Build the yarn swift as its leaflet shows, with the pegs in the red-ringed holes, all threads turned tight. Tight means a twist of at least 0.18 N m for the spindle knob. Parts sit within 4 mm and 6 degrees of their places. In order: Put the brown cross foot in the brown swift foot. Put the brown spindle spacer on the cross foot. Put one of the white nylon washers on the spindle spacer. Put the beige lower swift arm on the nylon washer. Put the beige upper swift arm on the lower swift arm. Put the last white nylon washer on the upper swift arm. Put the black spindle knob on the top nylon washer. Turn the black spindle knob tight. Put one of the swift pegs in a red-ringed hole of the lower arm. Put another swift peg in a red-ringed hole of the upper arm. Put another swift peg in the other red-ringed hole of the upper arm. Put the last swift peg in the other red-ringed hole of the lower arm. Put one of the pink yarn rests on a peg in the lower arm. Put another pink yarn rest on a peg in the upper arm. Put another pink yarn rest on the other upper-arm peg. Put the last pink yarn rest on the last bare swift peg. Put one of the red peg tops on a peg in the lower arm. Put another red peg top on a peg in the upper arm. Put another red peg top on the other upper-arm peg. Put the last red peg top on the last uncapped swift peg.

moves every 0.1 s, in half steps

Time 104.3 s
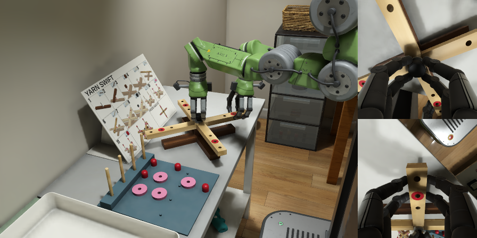C530 R552658529481598494533500406027t518479646i518521646m482521646r482479646e639615533 L514650516500600500511500599017t518516647i518483647m482484646r482516647e570583464

L502500501500530500500t500501500m500505500r500495500
L502500501502548501500t500497499i500506498m500503499r500496499
L501500498502572501500t500491497i500514496m500510496r500490496
L501500498500594500500t500489496i500517494m500512494r500488494
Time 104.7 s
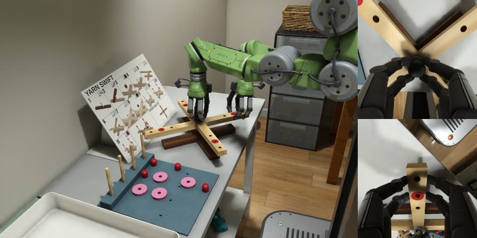C530 R552658529481598494533500406027t518479646i518521646m482521646r482479646e639615533 L514650516500600500537500593017t519515646i518483646m482488646r482512647e571584464

L500500500500604500500t500489496i500517494m500512494r500488494
L502500501500606500500t499489495i500518493m500512494r500488494
L502500501500606500500t499488495i500520492m500514494r500487494
L502500501500606500500t499487494i500521491m500514493r500486493
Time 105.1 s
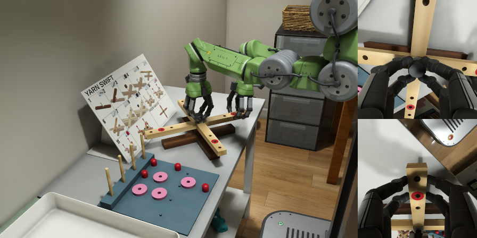C530 R552658529481598494533500406027t518479646i518521646m482521646r482479646e639615533 L514651516500600500594500533013t519513646i518484646m482490645r482509645e571587464

L502500501500606500500
L502500501500606500500
L504500501500606500500
L504500501500606500500
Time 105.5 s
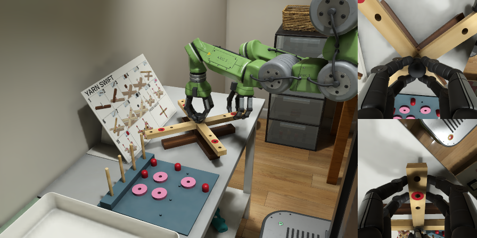C530 R552658529481598494533500406027t518479646i518521646m482521646r482479646e639615533 L514651516500600500590500457013t519513646i518485646m482490645r482509645e571590464

L504500501500606500500
L504500501500606500500
L504500501498608499500
L504500501498608499500
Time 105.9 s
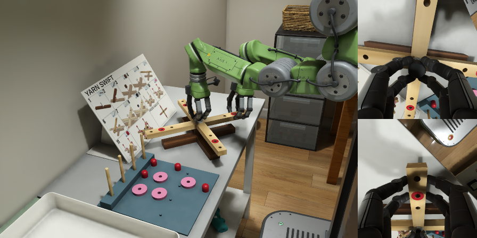C530 R552658530481598494533500406027t518479646i518521646m482521646r482479646e639615533 L513651516500600500534500406013t519513646i518485646m482490645r482509645e570593464

L504500499500606500500m500513494r500487494
L504500499500606500500
L504500499500606500500
L505500498500606500500
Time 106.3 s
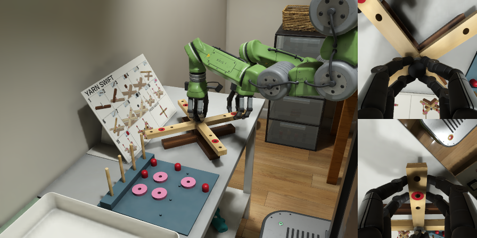C530 R552658530481598494533500406027t518479646i518521646m482521646r482479646e639615533 L513651516500600500458500409013t519514646i518485646m482490645r482509645e570596464

L505500498500606500500
L505500498500606500500
L505500498500606500500
L505500498500606500500
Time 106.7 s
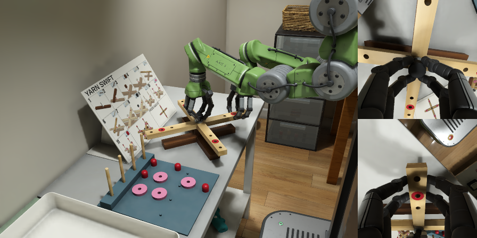C530 R552658530481598494533500406027t518479646i518521646m482521646r482479646e639615533 L514651517500600500406500465013t519514646i518485646m482491645r482509645e570599464

L503500497500606500500
L503500497500606500500
L503500497500606500500
L503500497500608500500
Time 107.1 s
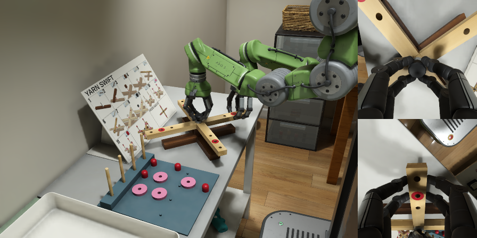C530 R552658529481598494533500406026t518479646i518521646m482521646r482479646e639615533 L514651516500600500405500532013t519514646i518485646m482491645r482509645e569601465

L501500496500606500500i500521490m500512495r500488495
L501500498500606500500
L501500498502606501500
L501500498502598501500
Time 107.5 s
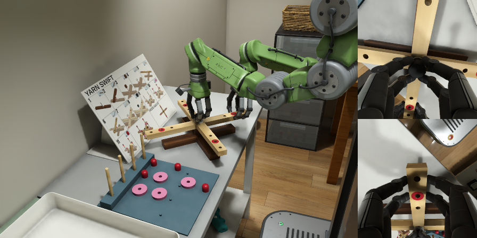C530 R552658529481598494533500406026t518479646i518521646m482521646r482479646e639615533 L514651516500600500464500593012t519514646i518485646m482490645r482509645e569604465

L501500498500562500500
L500500500500524500500
hold
hold
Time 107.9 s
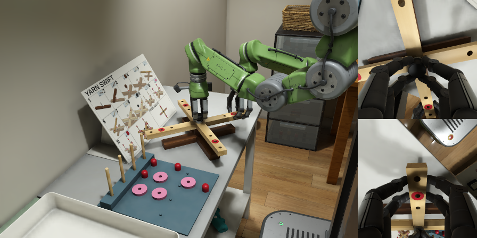C530 R552658529481598494533500406027t518479646i518521646m482521646r482479646e639615533 L514651516500600500492500600012t519514646i518485646m482490645r482509645e569605465

L500500500500498500500t500490496i500517493m500509496r500491496
L500500500500494500500t500496499i500506498m500503499r500497499
L500500500500490500500t500501500i500499500m500499500r500501500
L500500500500486500500t500501500i500499500m500499500
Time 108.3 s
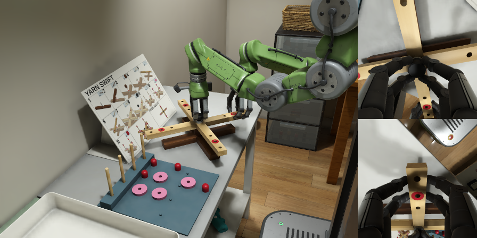C530 R552658529481598494533500406027t518479646i518521646m482521646r482479646e639615533 L514651516500600500489500599015t519514646i518484646m482489645r482509645e569605465

L501500498500470500500t500502500i500499500m500499500r500502500
L501500498500450500500t500502500i500498500m500498500r500503500
L501500498500426500500t500505500i500496500m500493500r500508500
L500500500500404500500t499506500i500495500m500491501r500511501
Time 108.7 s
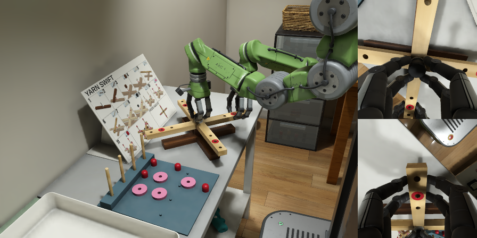C530 R552658530481598494533500406027t518479646i518521646m482521646r482479646e639615533 L514651516500600500456500590020t519518646i518481646m482486645r482512645e569604465

L501498498500394500500i500495500m500491501r500512501
L503498499500394500500t500501500i500499500m500495501r500506501
L503498499500394500500t500499500m500498501r500502501
L503498499500394500500
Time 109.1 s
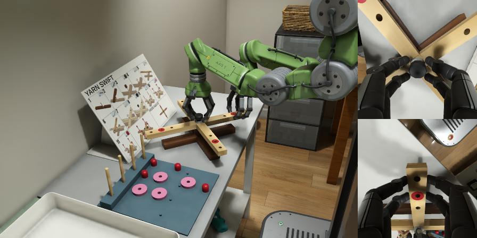C530 R552658529481598494533500406026t518479646i518521646m482521646r482479646e639615533 L514651516500600500403500523027t519521646i518478646m482478647r482522646e570600465

L503498499500394500500
L501498498500394500500m500501500r500499500
L500498500500394500500
L502500501500394500500
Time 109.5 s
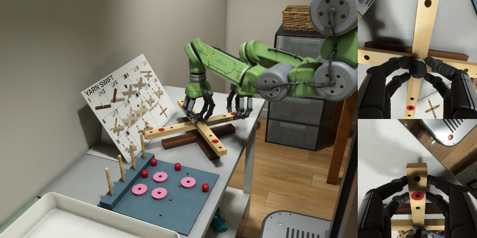C530 R552658529481598494533500406027t518479646i518521646m482521646r482479646e639615533 L514651516500600500410500456026t518521646i518479646m482479647r482521647e570597464

L503498499500394500500
L501498498500392500500e500490500
Rt501512496i499482493m499482494r499517494 L501498498500394500500
L503498499500394500500
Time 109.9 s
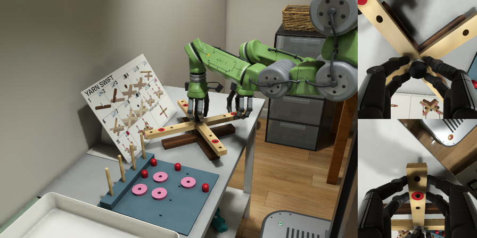C530 R552658529481598494533500406026t518479646i518521646m482521646r482479646e639615533 L514651516500600500476500403026t518521646i518479646m482479647r482521647e570594464

L503498499500394500500
L502498501500394500500
L502498501500394500500
L501498498500394500500
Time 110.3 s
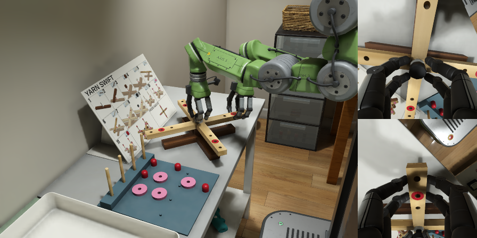C530 R552658529481598494533500406026t518479646i518521646m482521646r482479646e639615533 L514651516500600500543500410026t518521646i518479646m482479647r482521647e571590464

L501500498500394500500
L503500499500394500500
L503498499500394500500e500490500
L503498499500394500500
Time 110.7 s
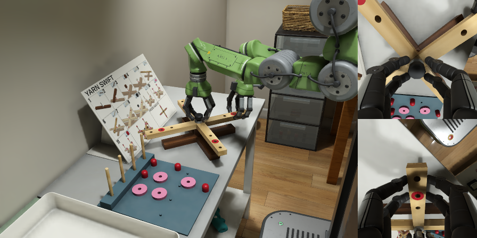C530 R552658529481598494533500406026t518479646i518521646m482521646r482479646e639615533 L514651516500600500594500467026t518521646i518479646m482479647r482521647e571587464

L503498499500394500500
L501498498500394500500
L501498498500394500500
L501498498499394502500
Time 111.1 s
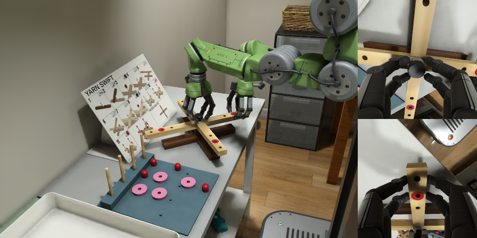C530 R552658529481598494533500406026t518479646i518521646m482521646r482479646e639615533 L514651516500600500586500551026t518521646i518479646m482479647r482521647e570583464

L502498501499394502500
L502498501500394500500
L500498500500394500500
L501498498500400500500
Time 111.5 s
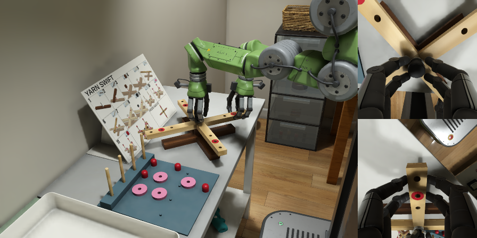C530 R552658529481598494533500406026t518479646i518521646m482521646r482479646e639615533 L514650516500600500525500597026t518521646i518479646m482479647r482521647e570580464

L503498499500436500500
L503498499
L503500499500496500500
hold
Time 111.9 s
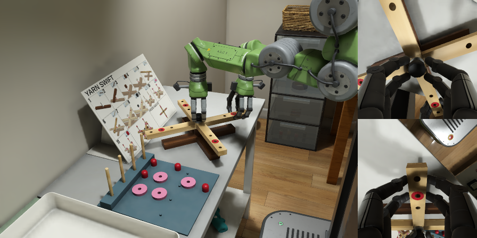C530 R552658529481598494533500406026t518479646i518521646m482521646r482479646e639615533 L514650516500600500506500600026t518521646i518479646m482479647r482521647e570578464

hold
L503498499500502500500t500498500i500502500m500503500r500497500
L503498499500504500500t500496500i500504500m500505500r500495500
R503500497 L501498498500506500500i500504500m500505500
R503500497500502500500 L501500498500506500500t500496500i500504500m500506500r500495500
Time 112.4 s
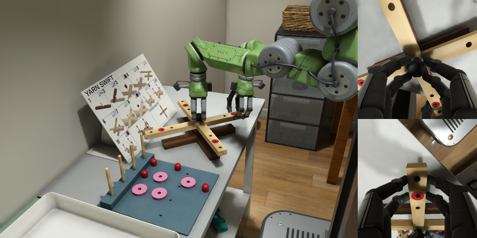C530 R552658529481598494533500406026t518479646i518521646m482521646r482479646e639615533 L514650516500600500508500600021t518518646i518481646m482482647r482518647e570578464

L503500499500506500500t500496500i500504500m500506500r500495500
R501498496500502500500 L503500499499512502500t500496500i500504500m500506500r500495500
L502500501502528501500t500501500i500499500m500501499r500495500
L502500501502548501500t500498499i500504499m500505498r500496499
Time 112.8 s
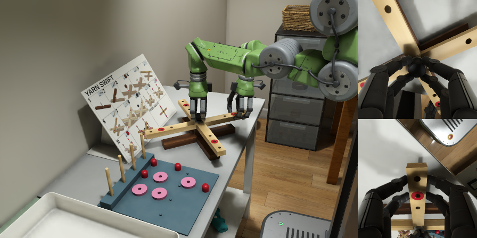C530 R552658529481598494532500405026t518479646i518521646m482521646r482479646e639615533 L514650516500600500520500598016t519515647i518483647m482487647r482513647e570579464

L501500498500574500500t500493497i500512495m500512494r500490495
L501500498500594500500t500490496i500516494m500515494r500488494
L500500500500604500500t500490496i500516494r500488494
L502500501500606500500t499489495i500516493m500514494r500488494
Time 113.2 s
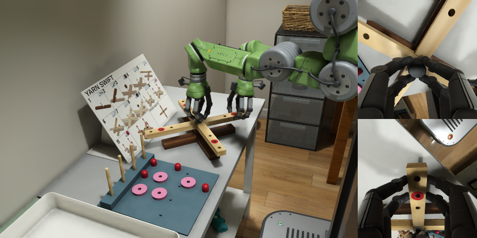C530 R552658529481598494532500405026t518479646i518521646m482521646r482479646e639615533 L514651516500600500574500567013t519514646i518485646m482490645r482510645e570581464

L502500501500606500500t499488495i500518492m500515493r500486493
L502500501500604500500t499488495i500519492m500516493
L502500501500606500500r500486494
L502500501500606500500
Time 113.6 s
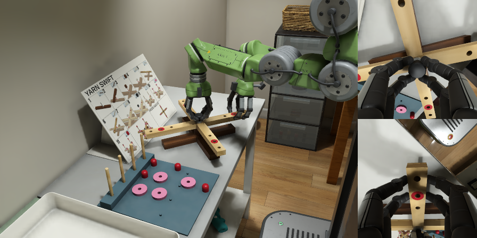C530 R553658529481598494531500405027t519479646i518522646m482521646r482479646e639615533 L514651516500600500600500496012t519513645i518485646m482491645r482509645e571584464

L504500499500606500500
L504500499500606500500
L504500499500606500500
L504500499500606500500
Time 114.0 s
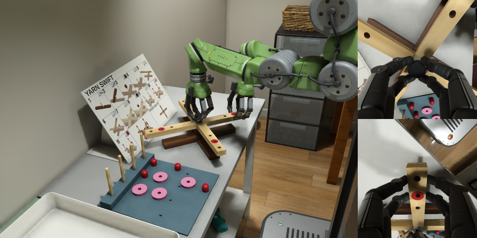C530 R553658529481598494531500405027t519479646i518521646m482521646r482479646e639615533 L514651516499600500569501427012t519513645i518485646m482490646r482509645e571587464

L504500499500606500500
L504500499498604499500
L504500499498604499500
L504500499500606500500
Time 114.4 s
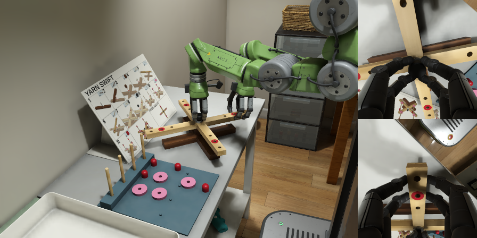C530 R553658529481598494532500405027t519479646i518521646m482521646r482479646e639615533 L514651516500600500499500400012t519513645i518485646m482491645r482509645e571590464

L505500498500606500500
L505500498498606499500
L503500497498606499500
L504500495500606500500
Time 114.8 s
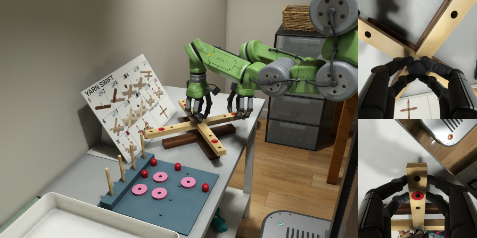C530 R553658529481598494532500405027t519479646i518521646m482521646r482479646e639615533 L514651517500600500436500423012t519513645i518486646m482491645r482510645e570593464

L504500495500606500500
L503500497500606500500
L503500497500606500500
L503500497500606500500i501518492m501514494r501487494
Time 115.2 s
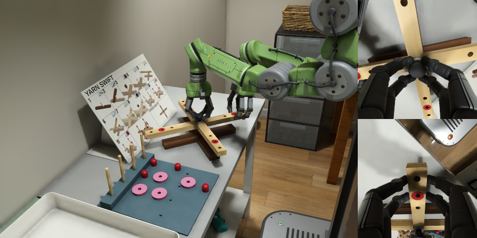C530 R553658529481598494532500405026t519479646i518521646m482521646r482479646e639615533 L514651516500600500400500490012t519513646i518486646m482491645r482510645e570596464

L501500498500606500500
L501500498500604500500
L501500498500604500500
L501500498500606500500
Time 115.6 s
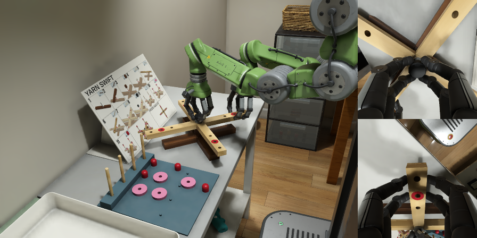C530 R552658529481598494532500405026t519479646i518521646m482521646r482479646e639615533 L514651516500600500422500562012t519513646i518486646m482491646r482510645e570599464

L501500498500606500500i501519491m501514493r501487494
L500500500500598500500
L502500501500562500500i501519492m501514494r501487494
Lt498488495i501519492m501514494r501487495
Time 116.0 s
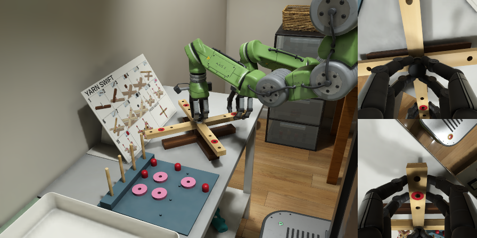C530 R552658529481598494532500405026t519479646i518521646m482521646r482479646e639615533 L514651516500600500483500598012t519513645i518486646m482491645r482509645e570601465

Li501519492m501514494r501487495
Li501519491m501514493r501487494e494546504
Li501519491m501515493r501487494
Li501519491m501515493r501487494
Lt499491496i501515494m501511495r501490496
Lt500497499i500505499m500504499r500497499
L500500500500496500500t500501500i500499500m500499500r500501500
